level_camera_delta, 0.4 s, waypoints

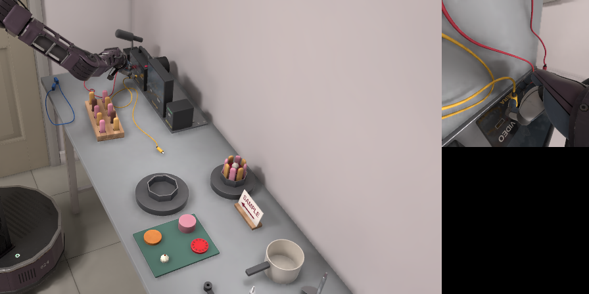R -238 1248 1890, 72 67 18, -52 34 78, 3, tips 16 27 90, 16 48 92, 5 38 53, -9 36 46, -19 36 42. Base. Camera 1295, 7 64 76, 99 -11 0

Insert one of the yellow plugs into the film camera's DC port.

R503500500500500500497t500509495i502490494m500500500r501499501l500500500 B500500500
